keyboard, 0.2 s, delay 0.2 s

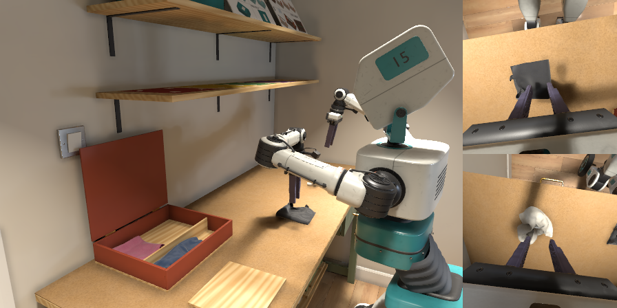R 500 375 1673, -15 98 9, -50 0 -87, 50. L 252 505 1259, 2 100 3, -48 4 -87, 40. Base. Camera 596, 0 25 97, 100 1 0

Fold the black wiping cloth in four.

L> a4 f10 s8 e1
